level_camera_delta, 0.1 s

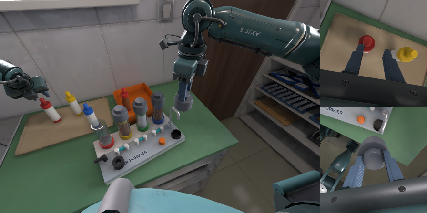R 77 261 341, 0 100 0, 46 0 89, 37. L -529 376 471, -29 82 48, 85 0 52, 36. Base. Camera 1361, 0 68 73, 100 0 0

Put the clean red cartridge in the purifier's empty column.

R500500500500500500490 L482501495499499500500 B500500500
